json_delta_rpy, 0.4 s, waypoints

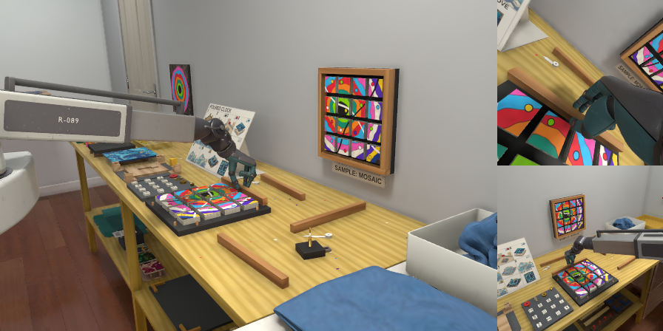R 684 445 853, 0 1 -100, 96 29 0, 17, tips 15 29 122, 24 61 123, 7 62 123, -8 29 73, -16 29 64. Base. Camera 408 -886 1289, 21 94 -26, 97 -23 -4

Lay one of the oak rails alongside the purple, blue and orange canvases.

{"arm": {"position": {"x": 11.7, "y": 1.1, "z": 18.5}, "rotation": {"roll": 0.4, "pitch": -2.9, "yaw": 0.0}, "grip": 0.44, "thumb": {"thumb_x": 0.0, "thumb_y": -10.8, "thumb_z": -0.5}, "index": {"index_x": 0.0, "index_y": 14.3, "index_z": 0.3}, "middle": {"middle_x": 0.0, "middle_y": 14.2, "middle_z": -0.5}, "ring": {"ring_x": 0.0, "ring_y": 1.0, "ring_z": 3.0}, "little": {"little_x": -1.0, "little_y": 3.0, "little_z": 5.0}}, "base": {"forward": 0.1, "left": 0.0, "turn_left": 0.0}}
